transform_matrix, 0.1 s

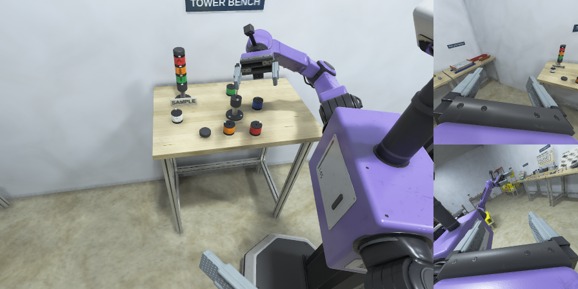R 346 -203 1208, 2 100 -7, 97 -4 -25, 94. L 424 328 1259, 83 -55 -7, -54 -77 -34, 94. Base. Camera 384 376 1541, 7 -69 -72, -99 -14 3
right matrix: 0.255 0.967 0.024 0.346 0.062 -0.041 0.997 -0.203 0.965 -0.253 -0.070 1.208; gripper: 0.094
left matrix: -0.134 -0.543 0.829 0.424 -0.319 -0.768 -0.555 0.328 0.938 -0.339 -0.070 1.259; gripper: 0.094
base: 0.000 0.000 0.000

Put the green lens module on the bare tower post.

right matrix: 0.256 0.966 0.023 0.346 0.061 -0.040 0.997 -0.204 0.965 -0.254 -0.070 1.208
left matrix: -0.134 -0.543 0.829 0.425 -0.319 -0.769 -0.555 0.327 0.938 -0.339 -0.070 1.259
base: 0.032 -0.002 -0.121
